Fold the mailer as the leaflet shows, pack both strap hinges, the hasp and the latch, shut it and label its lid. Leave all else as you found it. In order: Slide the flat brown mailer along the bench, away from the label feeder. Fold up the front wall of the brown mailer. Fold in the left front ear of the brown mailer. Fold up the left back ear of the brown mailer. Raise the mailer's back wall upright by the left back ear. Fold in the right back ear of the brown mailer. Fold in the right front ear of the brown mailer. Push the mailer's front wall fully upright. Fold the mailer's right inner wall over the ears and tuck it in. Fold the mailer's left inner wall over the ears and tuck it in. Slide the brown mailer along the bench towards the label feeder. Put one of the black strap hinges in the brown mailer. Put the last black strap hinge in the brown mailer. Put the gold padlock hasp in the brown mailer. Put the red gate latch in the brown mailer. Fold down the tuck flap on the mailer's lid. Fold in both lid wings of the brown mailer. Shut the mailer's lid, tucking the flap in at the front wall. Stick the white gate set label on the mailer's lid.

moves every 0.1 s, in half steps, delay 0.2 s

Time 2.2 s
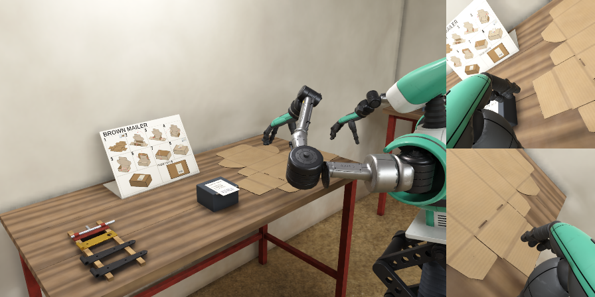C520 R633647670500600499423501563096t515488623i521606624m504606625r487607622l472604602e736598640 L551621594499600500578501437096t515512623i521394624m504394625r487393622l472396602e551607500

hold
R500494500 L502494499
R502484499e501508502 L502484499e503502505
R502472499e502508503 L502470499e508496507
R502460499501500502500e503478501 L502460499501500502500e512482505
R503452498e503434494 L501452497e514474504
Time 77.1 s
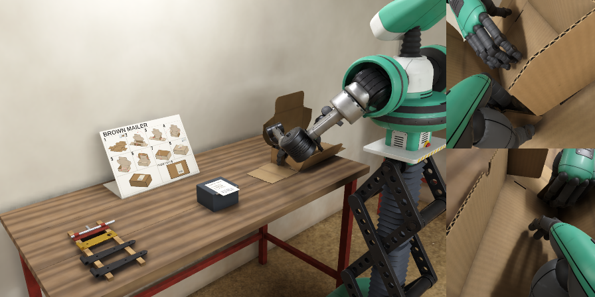C520 R604674697500600499416500446096t515472613i521623613m504618617r487624611l471620590e699602692 L561672675478595523430501429000t518464624i521452625m505450624r488449620l473451609e559614567

R559472577506496503500t500504502i500492504m500494503r500495503l500491507e542470509
R555480579512492505500t500505502i500495502m500497501r500496503l500495503
R555486582518488508500t500507504r500497502l500498502
R555494582522486511500t500505502i500495502m500497501
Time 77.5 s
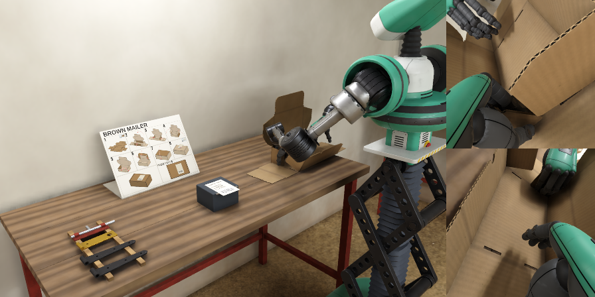C520 R618665712499600502416500445096t515479619i521607623m504607625r487610620l472607600e709596694 L561672675478595523430501429000t518465624i521452625m505450623r488449620l473451609e559614567

R547496584523486512500t500521504i500487504m500492501
R532498583522488511500t500502501i501501500m500501500
R504504580516490507500
R472508577510494506500i500507498
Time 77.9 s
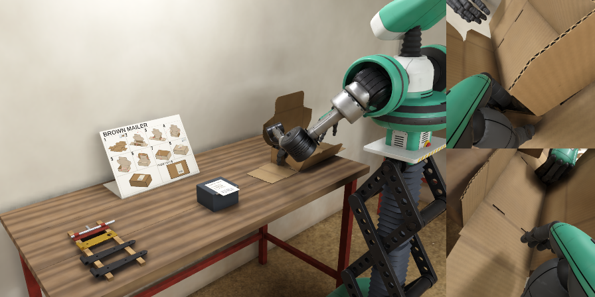C520 R630662730489598517422502438096t515490623i521601626m504603626r487607622l472604602e716593693 L561672675478595523430501429000t518465624i521452625m505450623r488449620l473451609e559614567

R441512572
R426514560
R424514524
R436514492502500499500
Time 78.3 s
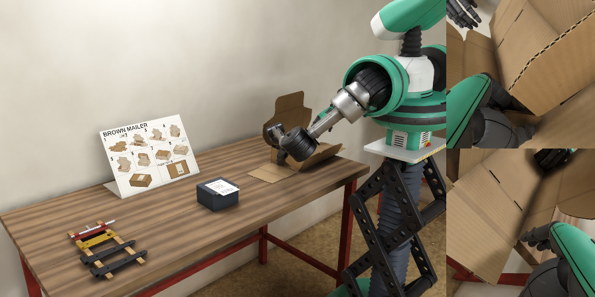C520 R626663746483595525425504434096t515488623i521605624m504607625r487607622l472605602e704595695 L561672675478595523430501429000t518465624i521452625m505450623r488449620l473451609e559614567

R466514468e512504500
R496514456
R518514446
R523514439i501501500
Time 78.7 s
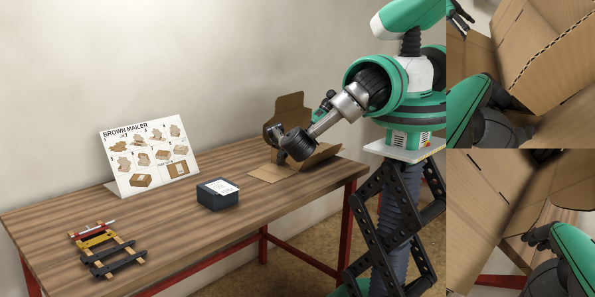C520 R615665745483595525425504434096t515487623i521605624m504607625r487607622l472605602e693595695 L561672676478595523430501429000t518464624i521452625m505450623r488449620l473451609e559614567

R516514434
R505512431
R494512428499498498500
R488510433m501500500
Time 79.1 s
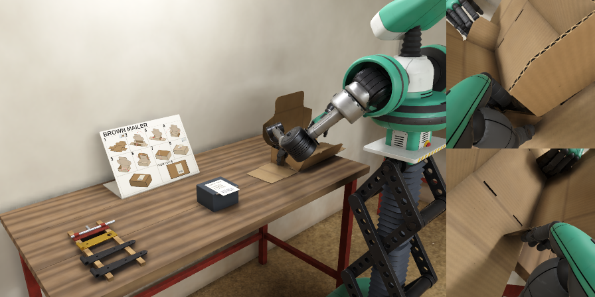C520 R619667732483595526425504434096t515487623i521605624m503607625r487607622l472605602e709596693 L561672676478595523430501429000t518465624i521452625m505450623r488449620l473451609e559614567

R488506458
Rm501502499
hold
Rm500502499
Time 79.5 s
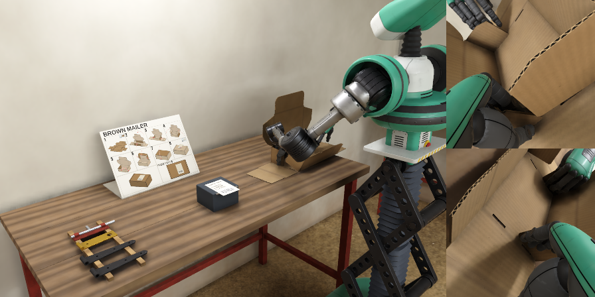C520 R619668718483595526425505434096t515487623i521605624m504605626r487607622l472605602e715596692 L561672676478595523430501429000t518465624i521452625m505450623r488449620l473451609e559614567

hold
Rm500502499
R492504507m500502500
R490506508
R490506508m499502500
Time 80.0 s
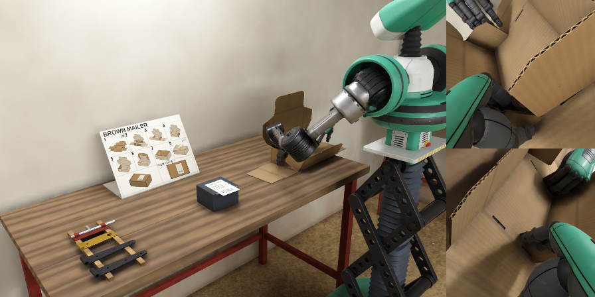C520 R619668718483595525425505434096t515487623i521605624m504606625r487607622l472605602e715596692 L561672676478595523430501429000t518465624i521452625m505450623r488449620l473451609e559614567

hold
R494504506
hold
hold
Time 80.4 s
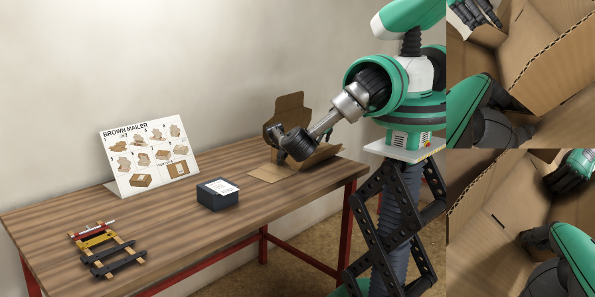C520 R618668719483595525425504434096t515487623i521605624m504607625r487607622l472605602e714597692 L561672676478595523430501429000t518465624i521452625m505450623r488449620l473451609e559614567

R479504482
R462506464m499500500e486500503
R448508467500500500500
R439506486504500503500m500499500
R445506503509500509500
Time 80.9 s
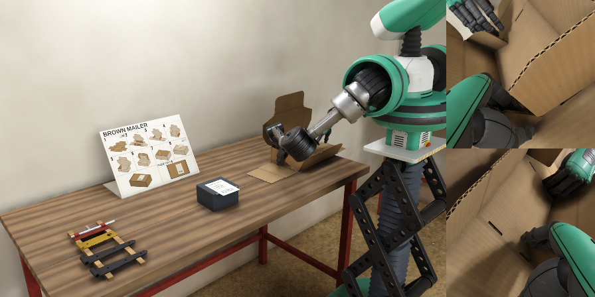C520 R615669715483595525425505434096t515487623i521605624m504608625r487607622l472603603e712597692 L561672676478595523430501429000t518465624i521452625m505450623r488449620l473451609e559614567

R458504514515500515500
R477504515512500509500
hold
R492502507501500502500
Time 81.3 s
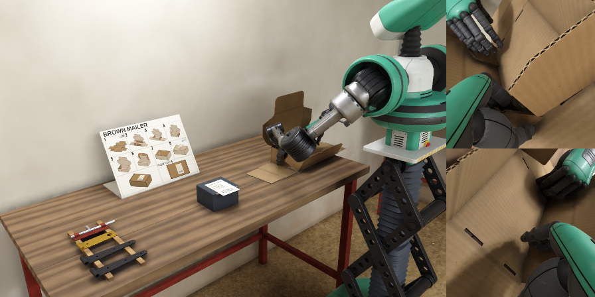C520 R604669713477592532425504434096t515487623i521605624m504607625r487607622l473604602e707599692 L561672676478595523430501429000t518465624i521452625m505450623r488449620l473451609e559614567

Rl497501499
hold
R501502506496500497500l496502499
R536500507490500490500l495504498
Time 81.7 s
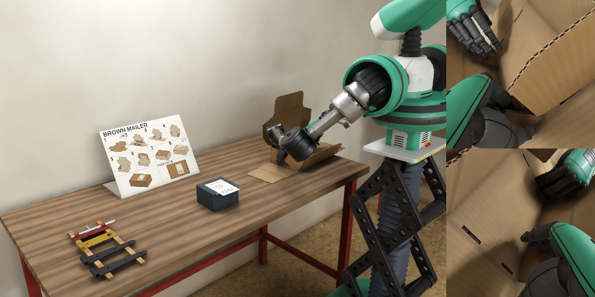C520 R604669714475591534425505434096t515487623i521605624m504607625r488607622l474603603e707600692 L561672676478595523430501429000t518464624i521452625m505450623r488449620l473451609e559614567

R574498509481500483500l496504498
R591496527482502485500
R593496547486504487500l499502499
R594496553483504486500l502497502
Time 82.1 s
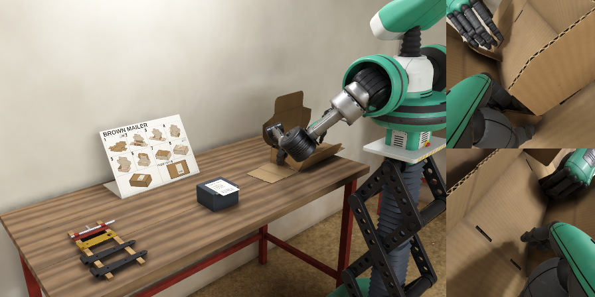C520 R612668715481594528426505433096t515487623i521605624m504607625r487607622l470607600e711598692 L561672676478595523430501429000t518464624i521452625m505450623r488449620l473451609e559614567

R593496544483506486500l503496503e537474500
R597498522487506489500e553468496
R598500496492504493500
R591506465491508491500
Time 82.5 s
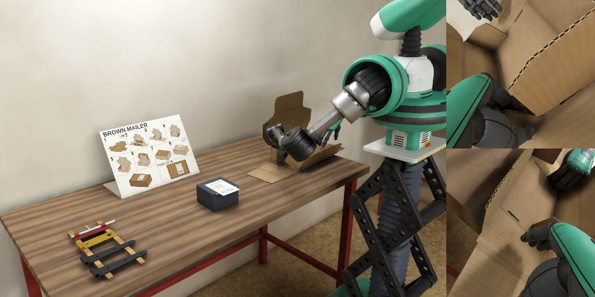C520 R633667723490598518424504435096t515487623i521605624m504607625r487607622l471606601e720593692 L561672676478595523430501429000t518465624i521452625m505450623r488449620l473451609e559614567

R578506447488514491500
R569508432484518488500
R559510426484522488500
R527514430484526493500
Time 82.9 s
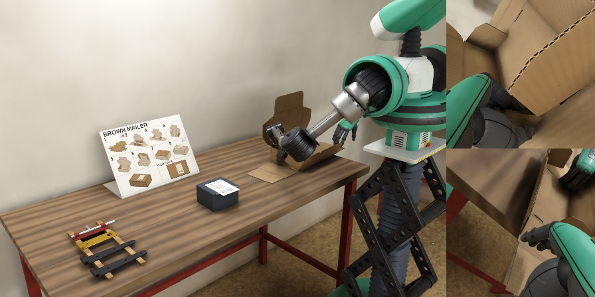C520 R654667717496599512420504440096t515487623i521605624m504607625r487607622l472603603e736584688 L561672676478595523430501429000t518465624i521452625m505450623r488449620l473451609e559614567

R493516442487530498500
R466512471491530505500
R447508500493528508500
R441502526496524509500
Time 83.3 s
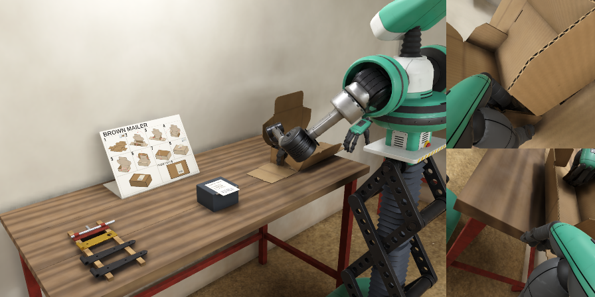C520 R661669701502600502410503456096t515487623i521605624m504607625r487607622l472603603e744577683 L561672676478595523430501429000t518465624i521452625m505450623r488449620l473451609e559614567

R443498541497518511500
R440494545498504508500
R437492542497492504500e453534522
R438492537498478501500
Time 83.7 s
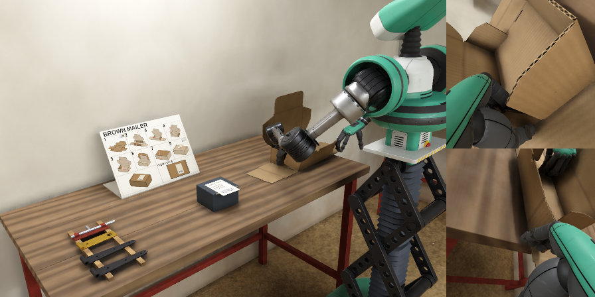C520 R651670703495600498404495473096t515487623i521605624m504607625r488607622l472603603e741582685 L561672676478595523430501429000t518464624i521452625m505450623r488449620l473451609e559614567

R443494529500468500500r499501499
R446498519500464500500
R448498513500462500500
R448498506500462500500m500501500
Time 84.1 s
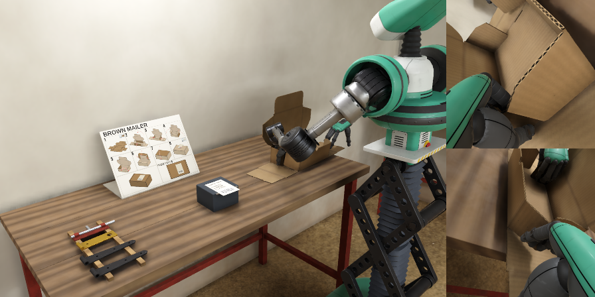C520 R639668710494600496409493459096t515487623i521605624m504606625r487607622l472603603e729590689 L561672676478595523430501429000t518465624i521452625m505450623r488449620l473451609e559614567

R451498502499464498500
R468500500499478498500
Rm500502500
hold
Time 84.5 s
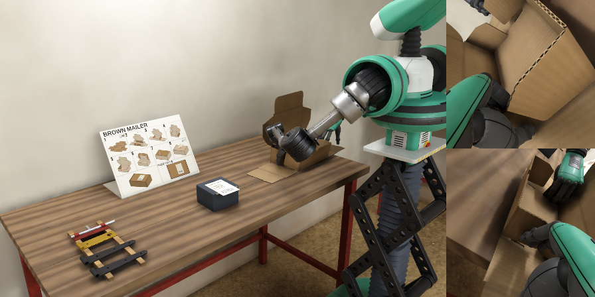C520 R629667711495600494424492436096t515487623i521605624m504605625r487607621l472603603e714596693 L561672676478595523430501429000t518465624i521452625m505450623r488449620l473451609e559614567

hold
hold
hold
hold
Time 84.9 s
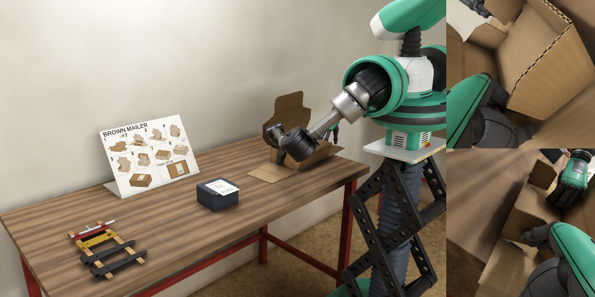C520 R627667711495600494426492433096t515487623i521605624m504607626r487607621l472603603e713596693 L561672676478595523430501429000t518465624i521452625m505450623r488449620l473451609e559614567

hold
R479504482504502495500
R462504461509504491500m500501499
R456504454509504488500
R461506455508504489500i500503499m500499500
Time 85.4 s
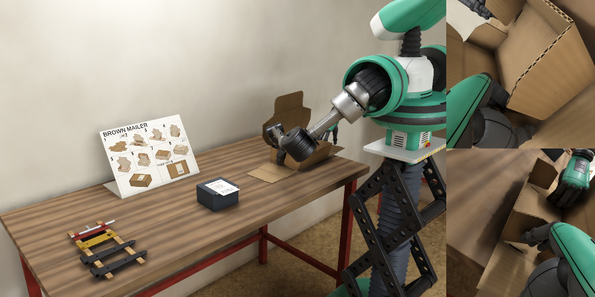C520 R625667708497600496425495434096t515487623i521604625m504607625r487607621l472603603e713596693 L561672676478595523430501429000t518465624i521452625m505450623r488449620l473451609e559614567

R477514455505498493500e490498503
R492516461503494496500i500503499
R497512479501496497500i500503499
R500504500
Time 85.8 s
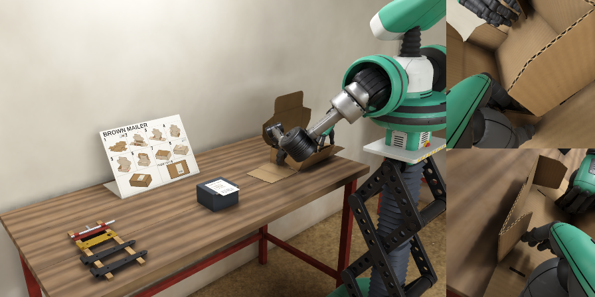C520 R620668698503600502425504434096t515487623i521605624m504606625r487607621l472603603e710596693 L561672676478595523430501429000t518464624i521452625m505450623r488449620l473451609e559614567

R506490540
R521480575
R547482584i501499500
R565488576498500501500i500498501
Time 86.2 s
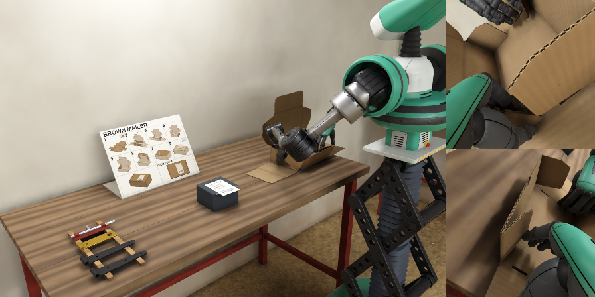C520 R622667701504600502425505434096t515487623i521608623m504606625r487607621l472603603e711596693 L561672676478595523430501429000t518464624i521452625m505450623r488449620l473451609e559614567

R562484555492498507500
R546476529485496515500
R530468497479496521500
R521466468475496525500
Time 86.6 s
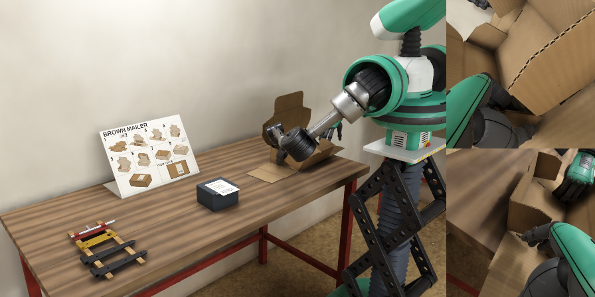C520 R635663714500600498426499433096t515487623i521606624m504606625r487607621l472603603e716593693 L561672676478595523430501429000t518465624i521452625m505450623r488449620l473451609e559614567

R513468440475498525500e551486485
R503476423478502522500
R479488413484506513500
R456496412490508508500
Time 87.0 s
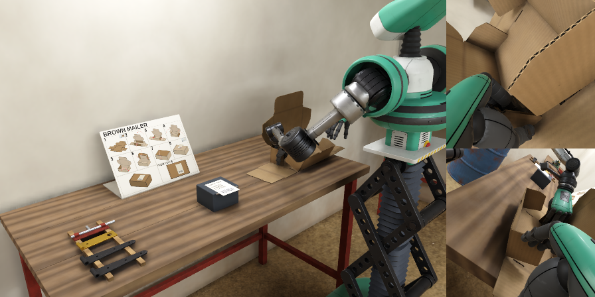C520 R639655704482597482430474434096t515487623i521606624m504606625r487607621l472603603e726590691 L561672676478595523430501429000t518465624i521452625m505450623r488449620l473451609e559614567

R437504416495512503500
R428506421498516501500
R424504433500520500500
R422504447500526500500e476512506
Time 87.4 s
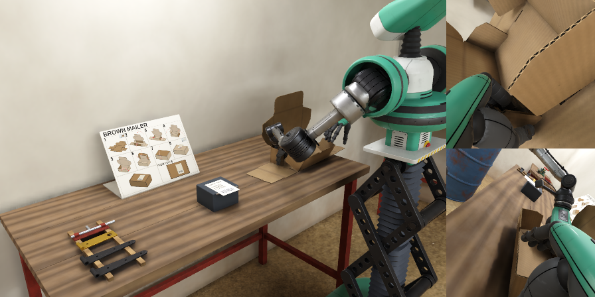C520 R629654685475594478426467441096t515487623i521606624m504606625r487607621l472603603e731590688 L561672676478595523430501429000t518465624i521452625m505450623r488449620l473451609e559614567

R424504462500530500500
R429504480500530500500
R437502498501524502500
R443500518501518502500
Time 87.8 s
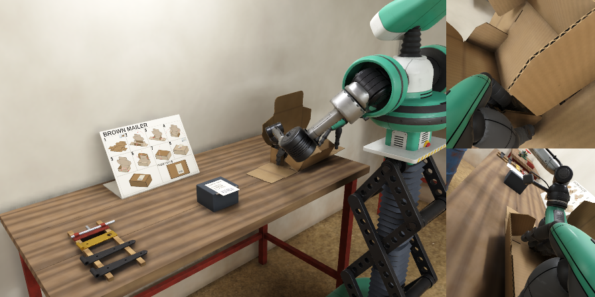C520 R614655674472595484416467456096t515487623i521606624m504606625r487607621l472603603e727593689 L561672676478595523430501429000t518465624i521452625m505450623r488449620l473451609e559614567

R451502532500514500500
R458504535500510500500
R472504525t499501500
R486502512
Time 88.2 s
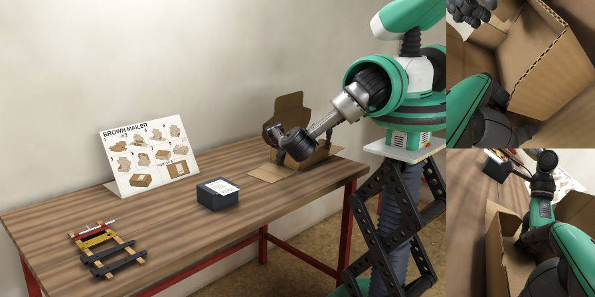C520 R603655677470594488411467467096t516487623i521606624m504606625r487607621l472603603e720596691 L561672676478595523430501429000t518465624i521452625m505450623r488449620l473451609e559614567

hold
Rt499502501
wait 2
Rt498502500 L495542491502500503500t500479492i499510495m500502499
L497542490512500514500t500477491i499511495
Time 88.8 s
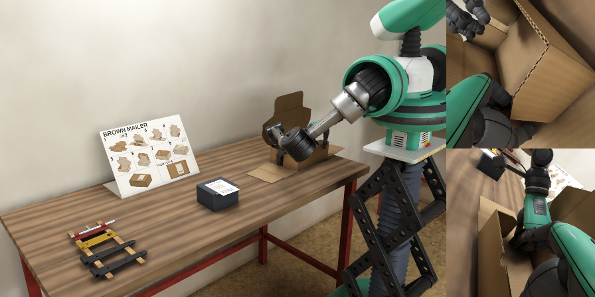C520 R601655679469594488411467468096t516487623i521606624m504606625r487607621l472603603e717597691 L560672676478595523430501429000t518465624i521452625m505450623r488449620l473451609e559614567

L496542489520500523500
L495542487521500525500
L494542485521500525500
Rt498501500 L494542485522500527500
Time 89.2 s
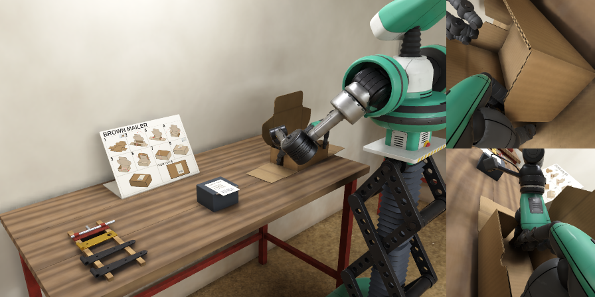C520 R601655679469594488411467468096t516488623i521606624m504606625r487607621l472603603e717597691 L561672677469589533430503428000t519465624i524453624m505451623r488449620l473452609e560615562

L490540487514500522500
L488538491504500511500
hold
Rt499502500 L486538492
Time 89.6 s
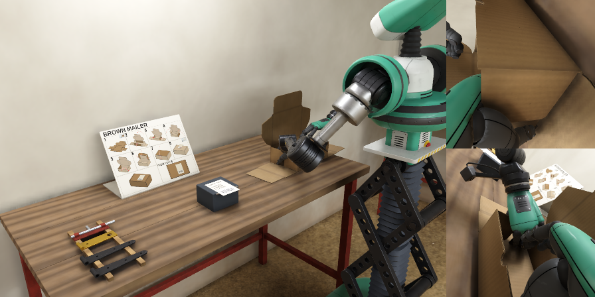C520 R601655679469594488411467468096t515488623i521606624m504606625r487607621l472603603e717597691 L562671676456575549430505429000t518466625i524454624m505451623r488449620l473451609e563618554

Rt499503500
Rt499503500
hold
R495502503
Rt498502501
L486538492496498505500
Rt497502500 L486540492499498507500
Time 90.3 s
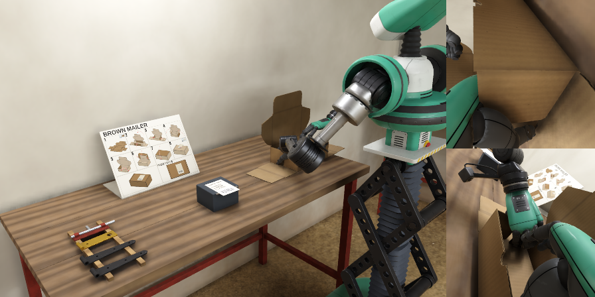C520 R601655679469594488411467468096t516491623i521606624m504606625r487607621l472603603e717597691 L562671676455574549430505429000t518466625i524454624m505451623r488449620l473451609e563619554

Rt497502500 L488540491500498509500
hold
L486538492
hold
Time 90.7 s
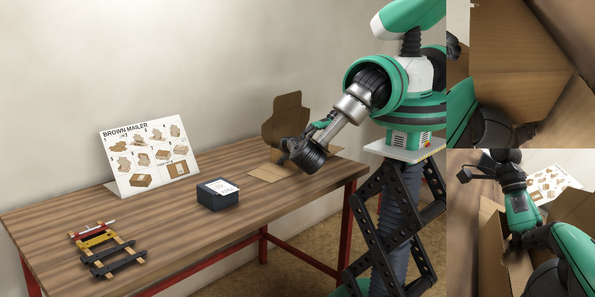C520 R601655679469594488411467468096t515491623i521606624m504606625r487607621l472603603e717597691 L562671676453572550430504428000t518466625i525454624m505451623r488449620l473451609e565620553

hold
Rt498501500
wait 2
R530500520t499498500i500503498m500503498r500503499l500503498
R564498540
R579498552503494501500t500496500
R579498555505488502500t501496499m500501500
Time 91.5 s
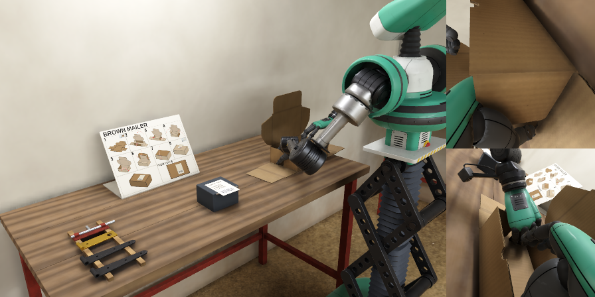C520 R606655682469594488411467468096t514490623i521607623m504608624r487609621l472604603e720596691 L562671676453573550430504428000t518466625i525454624m505451623r488449620l473451609e565620553

R575498561507482501500e541470491
R573500565509478500500t501498499
R570500568512478500500
R568504569513480502500
